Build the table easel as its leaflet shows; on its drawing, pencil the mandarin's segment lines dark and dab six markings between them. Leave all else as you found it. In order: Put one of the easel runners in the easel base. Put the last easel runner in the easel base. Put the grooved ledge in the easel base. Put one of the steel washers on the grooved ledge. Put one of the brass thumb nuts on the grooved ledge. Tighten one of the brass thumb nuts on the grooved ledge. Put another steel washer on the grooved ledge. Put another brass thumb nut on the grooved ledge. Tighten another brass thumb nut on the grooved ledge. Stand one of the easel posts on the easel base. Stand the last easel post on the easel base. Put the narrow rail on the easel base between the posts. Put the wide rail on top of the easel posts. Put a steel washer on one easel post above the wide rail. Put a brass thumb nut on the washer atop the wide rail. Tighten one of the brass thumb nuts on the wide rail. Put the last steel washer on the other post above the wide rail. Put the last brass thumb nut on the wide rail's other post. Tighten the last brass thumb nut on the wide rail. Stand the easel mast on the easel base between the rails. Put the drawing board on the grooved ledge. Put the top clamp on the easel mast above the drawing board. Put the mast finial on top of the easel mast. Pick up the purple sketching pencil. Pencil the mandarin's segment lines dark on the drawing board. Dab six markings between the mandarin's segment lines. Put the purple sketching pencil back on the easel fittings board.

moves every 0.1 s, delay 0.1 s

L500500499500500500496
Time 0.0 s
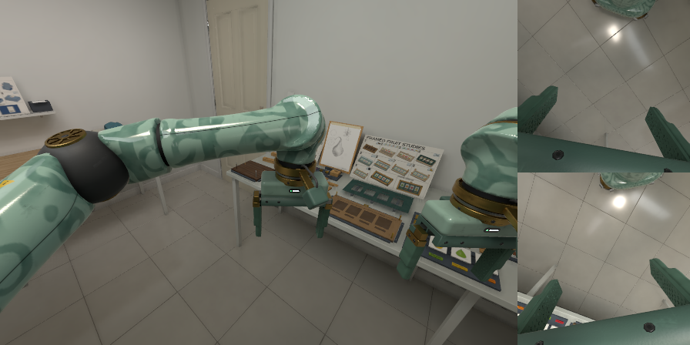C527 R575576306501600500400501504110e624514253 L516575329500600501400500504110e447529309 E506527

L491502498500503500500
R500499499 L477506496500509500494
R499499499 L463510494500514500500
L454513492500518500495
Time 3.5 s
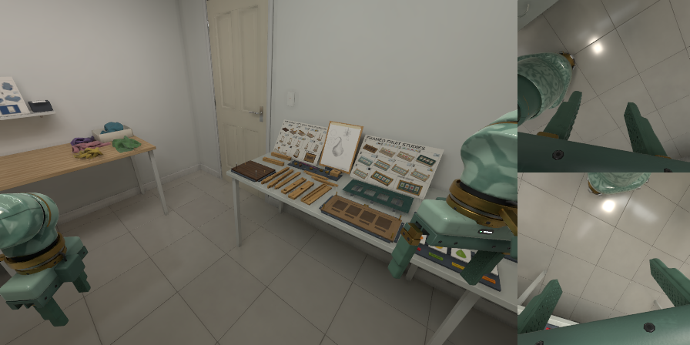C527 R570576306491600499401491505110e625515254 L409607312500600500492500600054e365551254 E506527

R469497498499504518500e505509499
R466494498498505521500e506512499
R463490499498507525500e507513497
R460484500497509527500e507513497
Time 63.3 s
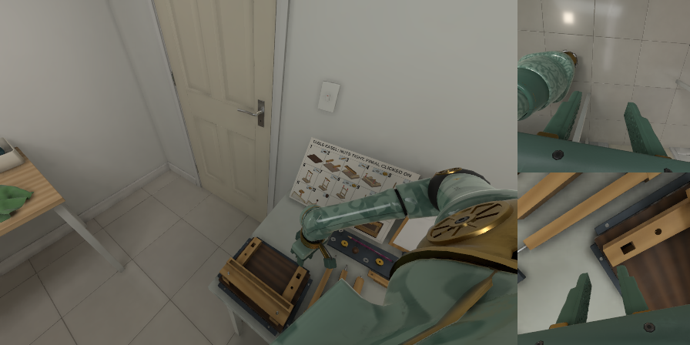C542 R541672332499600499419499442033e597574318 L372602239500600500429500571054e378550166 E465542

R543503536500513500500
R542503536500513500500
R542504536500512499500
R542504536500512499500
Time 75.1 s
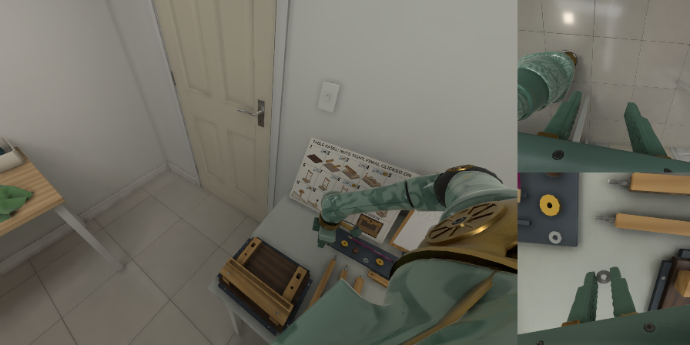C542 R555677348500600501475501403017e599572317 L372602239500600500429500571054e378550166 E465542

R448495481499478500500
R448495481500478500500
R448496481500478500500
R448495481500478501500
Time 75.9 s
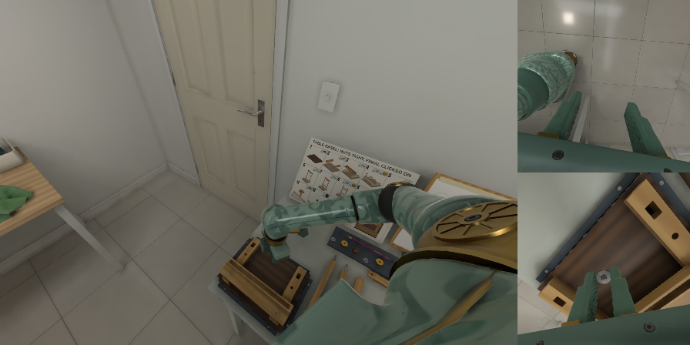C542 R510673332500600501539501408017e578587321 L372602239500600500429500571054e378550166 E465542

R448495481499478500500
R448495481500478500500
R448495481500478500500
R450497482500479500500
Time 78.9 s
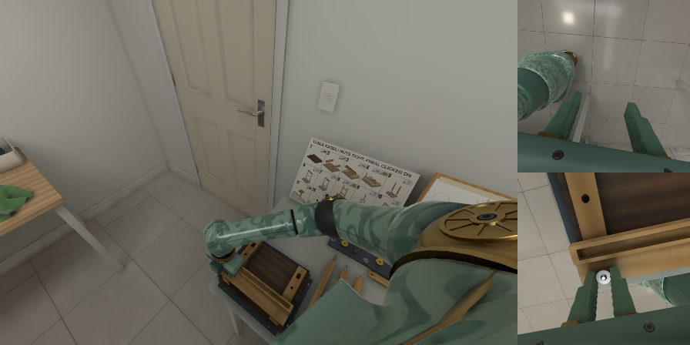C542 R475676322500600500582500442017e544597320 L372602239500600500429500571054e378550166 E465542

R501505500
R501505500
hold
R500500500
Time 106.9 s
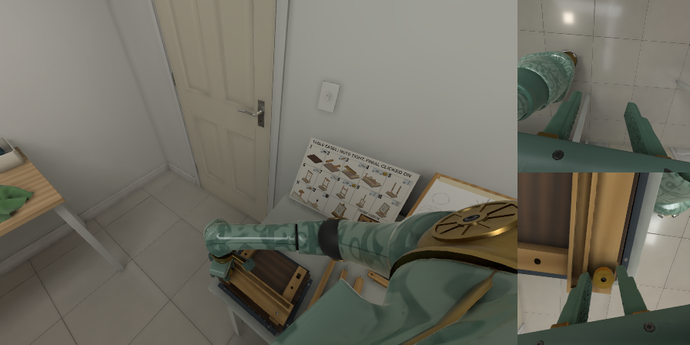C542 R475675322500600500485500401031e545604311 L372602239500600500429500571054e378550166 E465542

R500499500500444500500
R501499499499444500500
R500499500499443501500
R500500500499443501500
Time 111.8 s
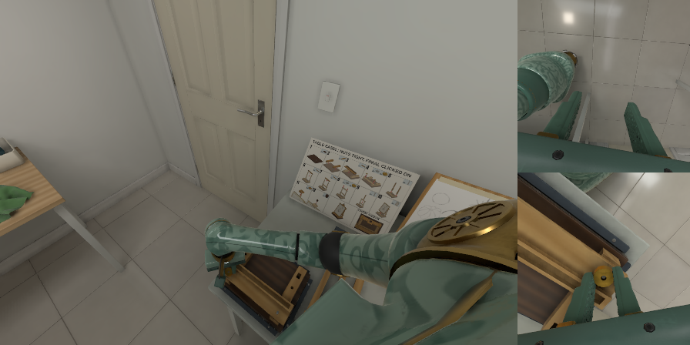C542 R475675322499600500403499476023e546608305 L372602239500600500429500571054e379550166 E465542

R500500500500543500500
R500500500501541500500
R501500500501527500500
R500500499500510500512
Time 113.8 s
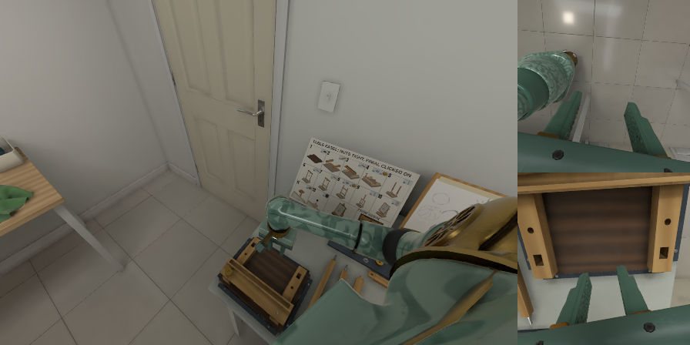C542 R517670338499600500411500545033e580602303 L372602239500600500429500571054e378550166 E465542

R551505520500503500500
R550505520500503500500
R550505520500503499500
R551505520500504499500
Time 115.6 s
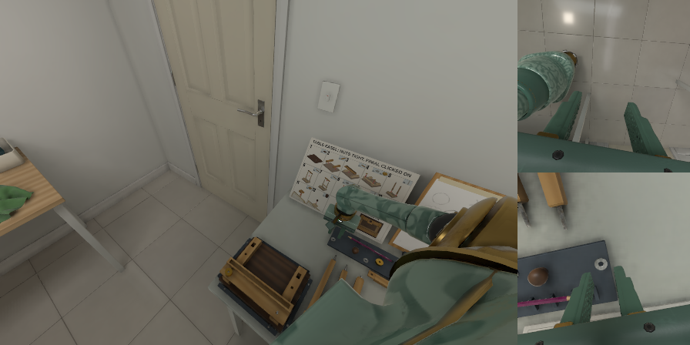C542 R574682361500600500418500557027e597590303 L372602239500600500429500571054e378550166 E465542

R500504499
R500505498
R500505498
R500506498
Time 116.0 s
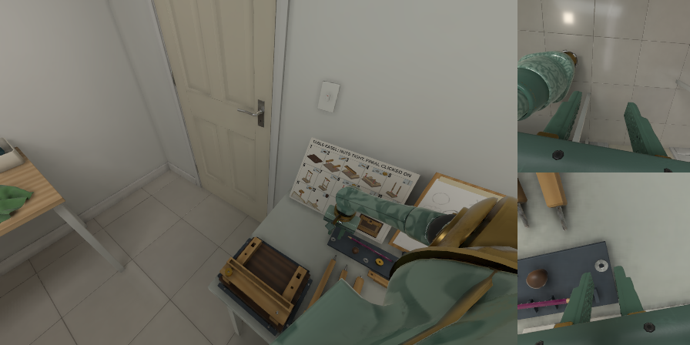C542 R574684361500600500418500557027e597591303 L372602239500600500429500571054e378550166 E465542

R499506498
R500505499
R500505499
R500505499
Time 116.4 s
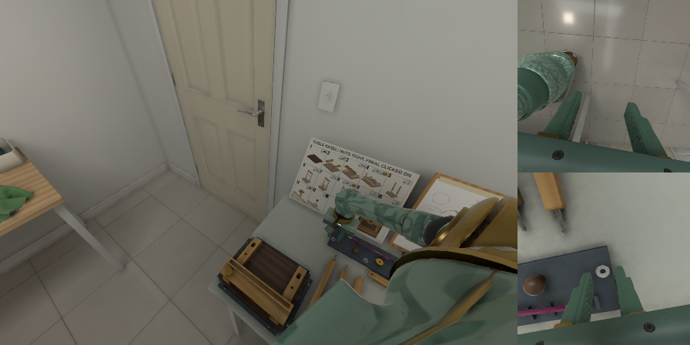C542 R574686360500600500418500557027e595592302 L372602239500600500429500571054e378550166 E465542

R500506499
R500506499
R500505500
R501505500
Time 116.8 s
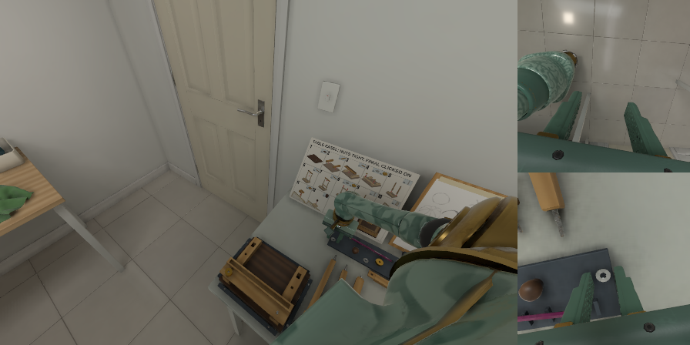C542 R574689360500600500418500557027e594594302 L372602239500600500429500571054e378550166 E465542

R500505500
R500500500
hold
hold
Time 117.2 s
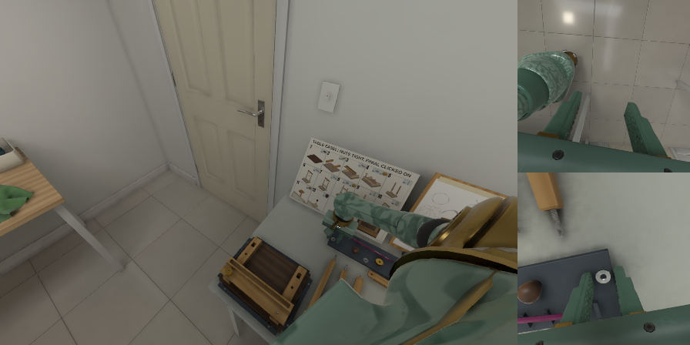C542 R574690360501600500418501557027e593594303 L372602239500600500429500571054e379550167 E465542

hold
hold
hold
R500500500500500500497
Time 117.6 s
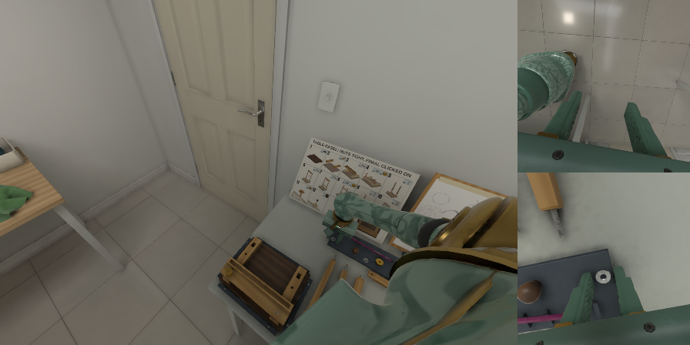C542 R574690360500600500418500557027e593594303 L372602239500600500429500571054e378550166 E465542

hold
R500500500500500500497
hold
R500500500500500500497
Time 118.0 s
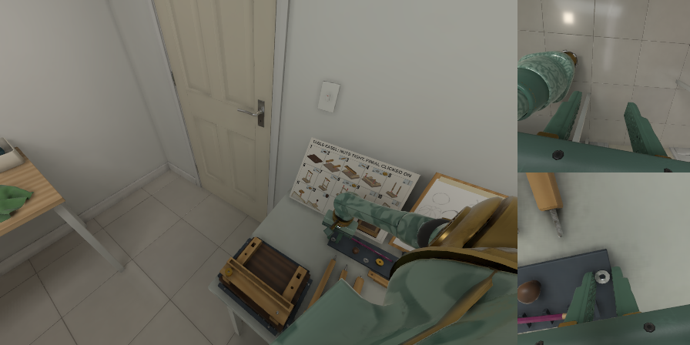C542 R574690360500600500418501557021e593594303 L372602239500600500429500571054e379550166 E465542

hold
R501500499500500500497
hold
R501500499500500500497
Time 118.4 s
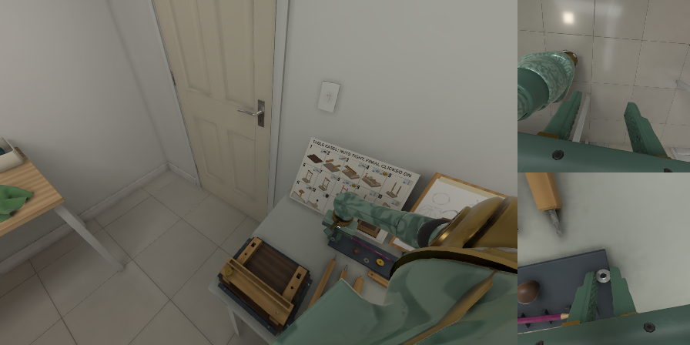C542 R574690360500600500418500557017e593594302 L372602239500600500429500571054e379550166 E465542

hold
hold
R501500499500500500497
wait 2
R499486498500499500500
R497473495500495500500
R489472487500483500500
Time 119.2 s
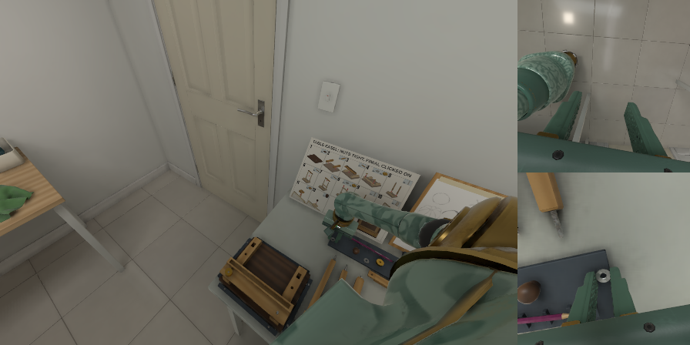C542 R574688359500600500418500557017e595593302 L372602239500600500429500571054e379550166 E465542

R481480478499470500500
R476488473499463500500
R474492472499462500500
R474495471499462500500
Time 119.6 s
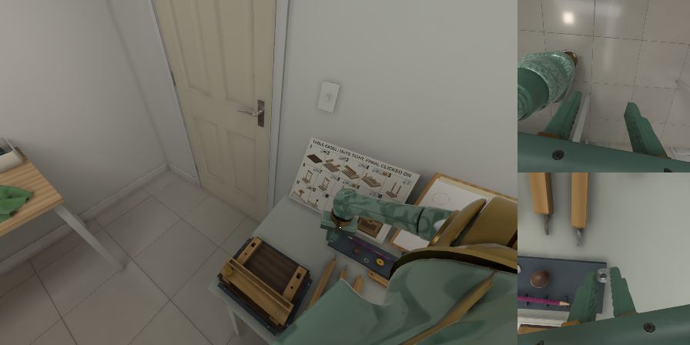C542 R567679352500600500403500523017e603586300 L372602239500600500429500571054e378550166 E465542

R475496471499462500500
R474496471500463500500
R474495471500463500500
R475495471499463500500
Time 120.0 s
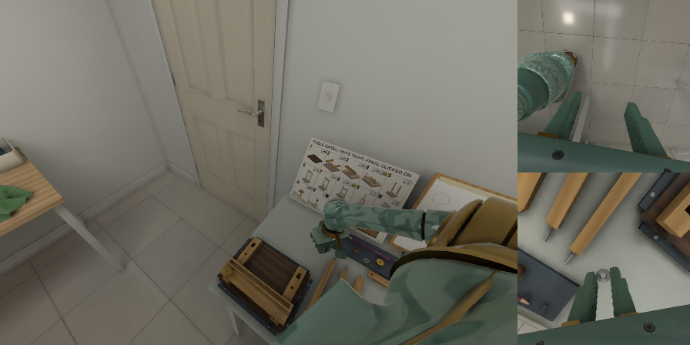C542 R556677340500600501405501468017e605584300 L372602239500600500429500571054e378550166 E465542

R475496472499463500500
R474496472499463500500
R474496471499463500500
R475496471499463500500
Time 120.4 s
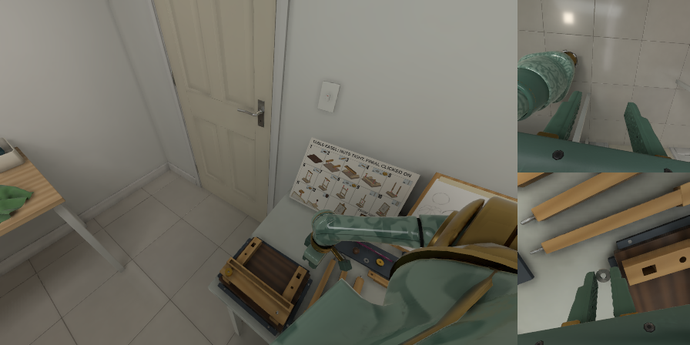C542 R545675327501600500436501423017e603586300 L372602239500600500429500571054e378550166 E465542

R475496472499463500500
R475496472499464500500
R475496472499464500500
R474496471499463501500e487515497
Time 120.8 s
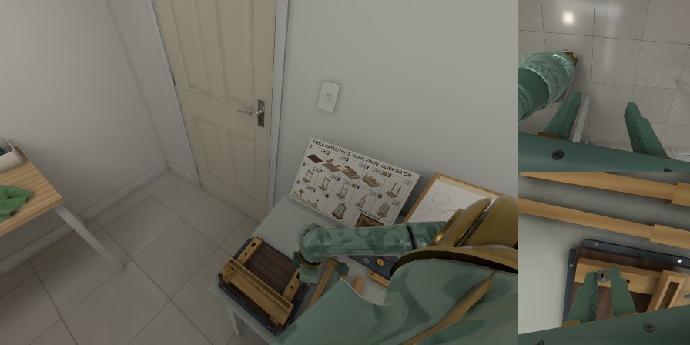C542 R535673315501600500486500401017e600590300 L372602239500600500429500571054e378550166 E465542

R474495471500463501500
R475496471500463500500
R475496472500463500500
R474497471499463500500
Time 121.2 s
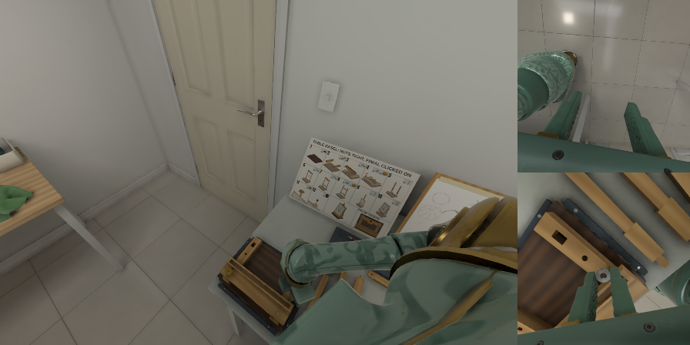C542 R524671303500600500540500408017e594596299 L372601239500600500429500571054e378550166 E465542

R476498473499465500500
R482501480500474500500
R489504487500485500500
R495504494500493500500
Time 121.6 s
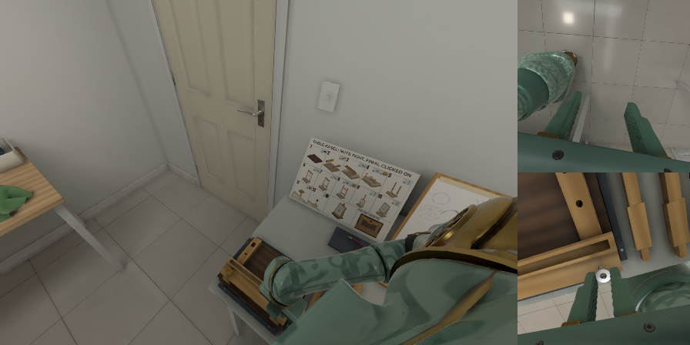C542 R514671292500600500578500438017e585602299 L372601239500600500429500571054e379550166 E465542

R498502498
R500501500
hold
R501500500500500500500
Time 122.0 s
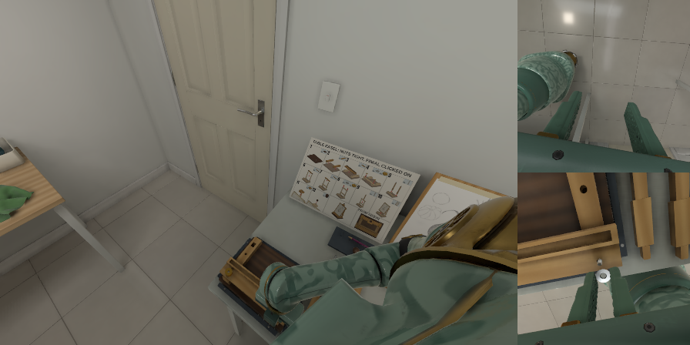C542 R512672291500600500582500443017e584603299 L372601239500600500429500571054e378550166 E465542

hold
hold
R501504504
R502507507
R502506506
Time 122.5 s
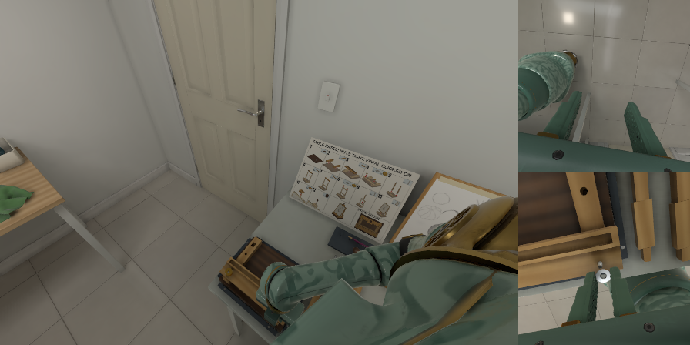C542 R513673292500600500582500443017e584603299 L372601239500600500429500571054e378550166 E465542

hold
hold
R500500500
hold
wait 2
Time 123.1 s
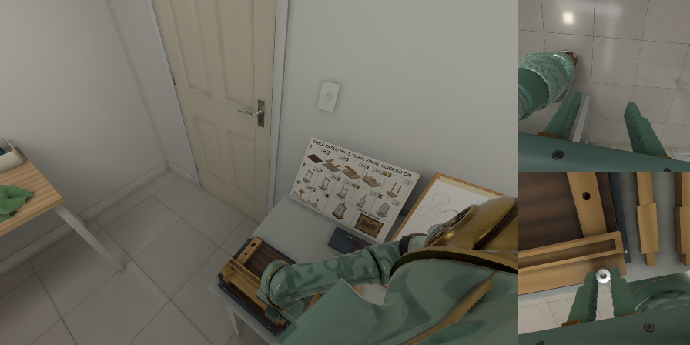C542 R513674293500600500582500443017e584602299 L372601239500600500429500571054e378550166 E465542

hold
R500501500
R500503500
R500504500
R501505500
R501506500
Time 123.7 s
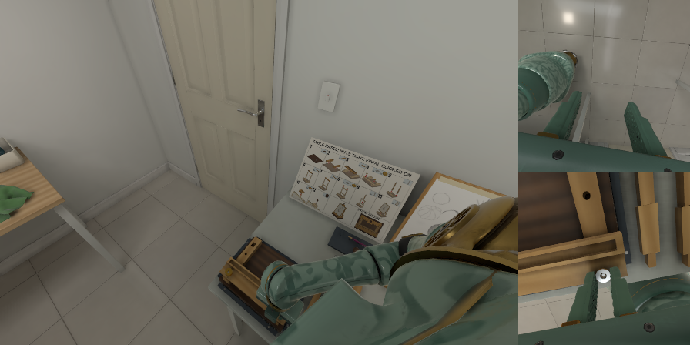C542 R513675293500600500582500443017e584603299 L372601239500600500429500571054e378550166 E465542

R500498500
hold
hold
hold
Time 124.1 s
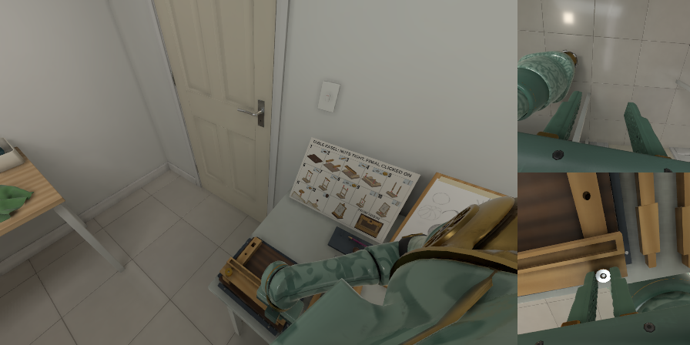C542 R513675293500600500582500443017e584602299 L372601239500600500429500571054e378550166 E465542

hold
R500496500
R499492498
R499491494502500499500
R498494491503500498500
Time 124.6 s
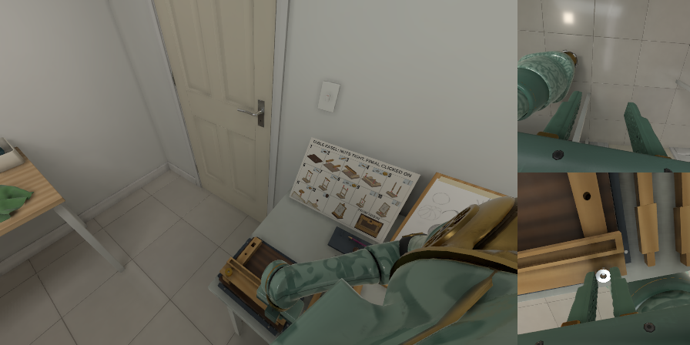C542 R513674293500600500582500443017e584602299 L372601239500600500429500571054e378550166 E465542

R498497493502500498500
R498498496
hold
hold
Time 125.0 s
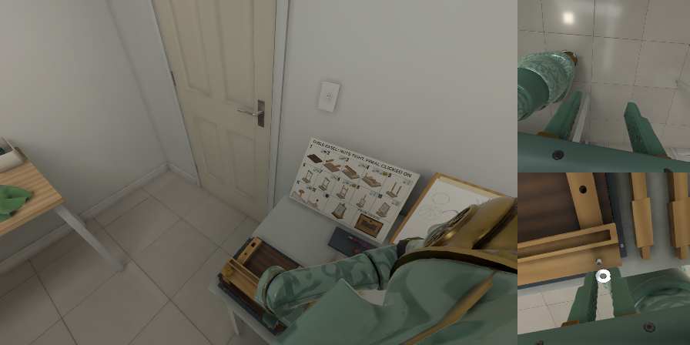C542 R512672290502600503582500443017e582604298 L372601239500600500429500571054e379550166 E465542

hold
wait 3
R501501500
hold
hold
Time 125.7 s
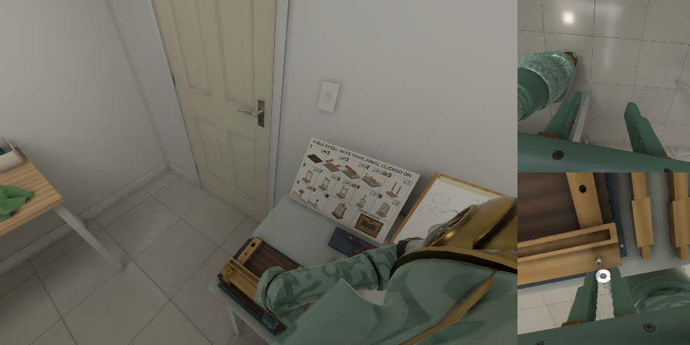C542 R512672290502600503582500443017e582604298 L372601239500600500429500571054e378550166 E465542

R500499500
hold
R501502503
R502505507
R502506508
R502504505
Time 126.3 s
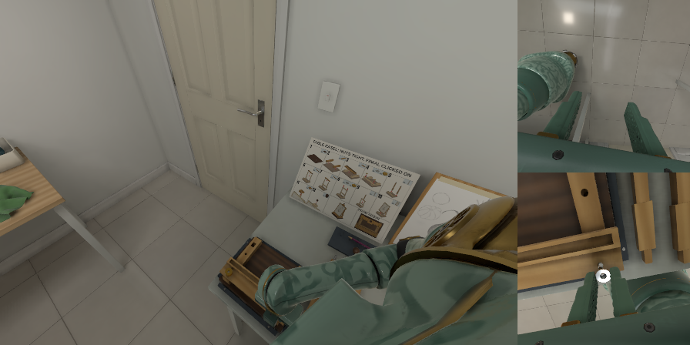C542 R513674292502600503582500443017e583604298 L372601239500600500429500571054e378550166 E465542

R501501502
hold
hold
R500500500
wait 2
R500501500
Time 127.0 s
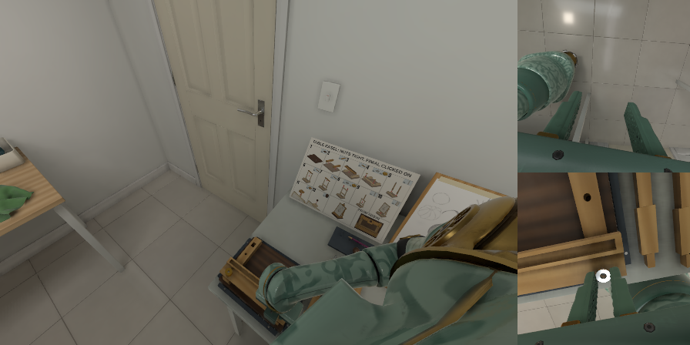C542 R513674293502600503582500443017e583603299 L372601239500600500429500571054e378550166 E465542

R500502500
R500504500
R500505500
R501505499
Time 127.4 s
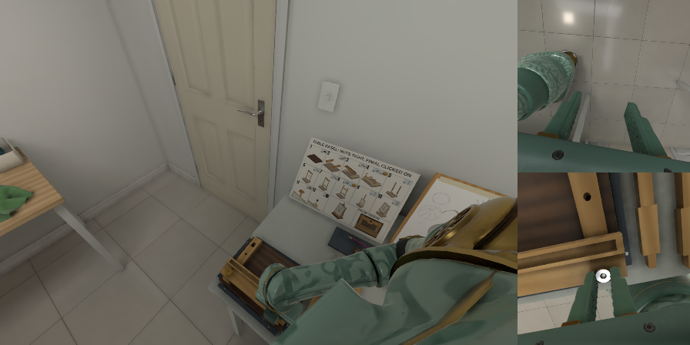C542 R513675293502600503582500443017e583603299 L372601239500600500429500571054e378550166 E465542

R500499500
hold
hold
hold
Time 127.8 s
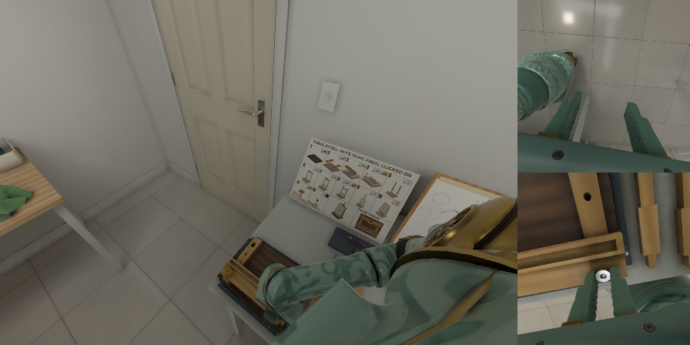C542 R513675293502600503582500443017e583603299 L372601239500600500429500571054e378550166 E465542

hold
R500501500500500500497
R500502500
R500503500
R500505500
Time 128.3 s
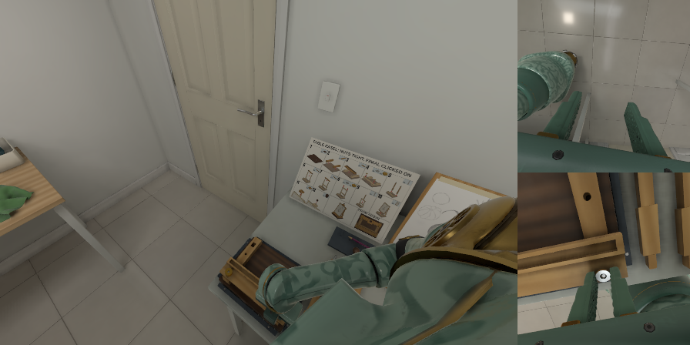C542 R513676293502600503582500443017e582604299 L372601239500600500429500571054e378550166 E465542

R500506500
R500505500
R500504499
R500505499
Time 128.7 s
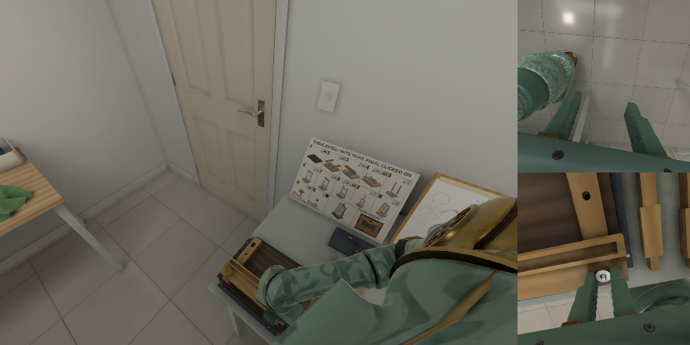C542 R513678293502600503582500443017e582604298 L372601239500600500429500571054e378550166 E465542

R500500500
hold
hold
hold
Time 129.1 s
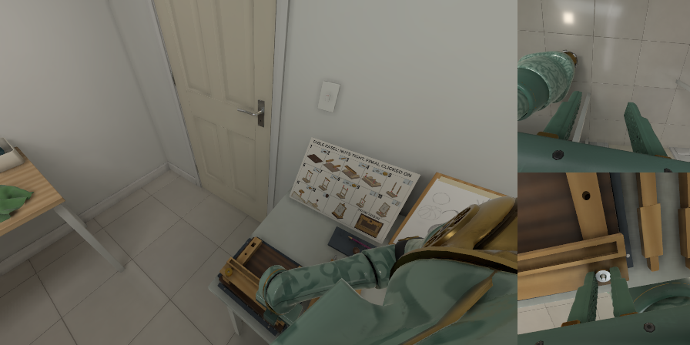C542 R513678293502600503582500443017e582604298 L372601239500600500429500571054e378550166 E465542

hold
R500500500500500500509
hold
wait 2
R501493500
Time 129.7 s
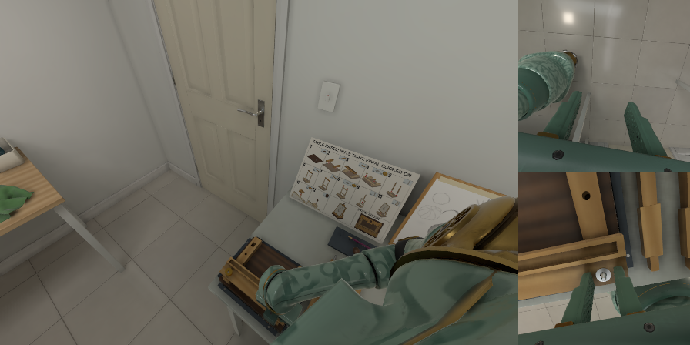C542 R513678293502600503582500443026e582604298 L372601239500600500429500571054e378550166 E465542

R503479501
R513473506500502500500
R530479513500505500500
R544490519500507500500
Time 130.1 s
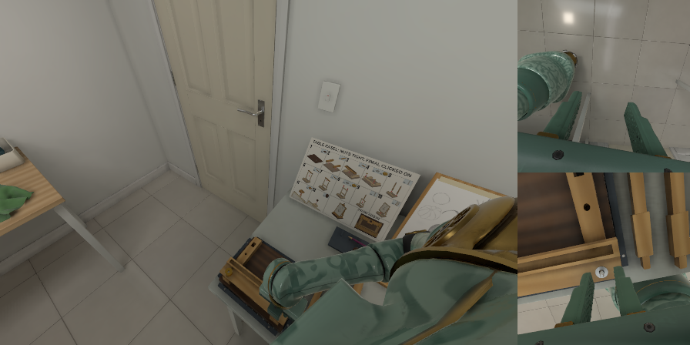C542 R517670295502600503581500441026e586601300 L372601239500600500429500571054e379550166 E465542

R549498522500507501500
R550502522499507501503
R550503522499508500500
R550503522500508500500
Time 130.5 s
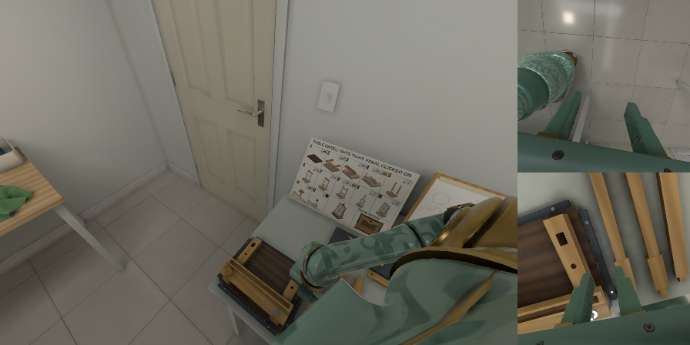C542 R538669304502600502574500433029e601585305 L372601239500600500429500571054e378550166 E465542

R550504521500508501500
R550504521500508501500
R550503522499508500500
R549503522499507500500
